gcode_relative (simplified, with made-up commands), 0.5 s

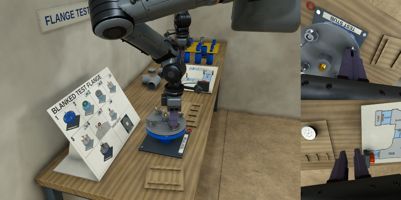R 336 -398 214, 0 0 -100, 10 -99 0, 17. L 255 114 132, 0 0 -100, -26 97 0, 3. Base. Camera 74 893 636, 29 -84 -45, -95 -32 -3

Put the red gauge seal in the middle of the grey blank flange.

T2 G91 G1 X-0.2 Y0.3 Z2.6 A0.0 B0.0 C0.0 S17.3
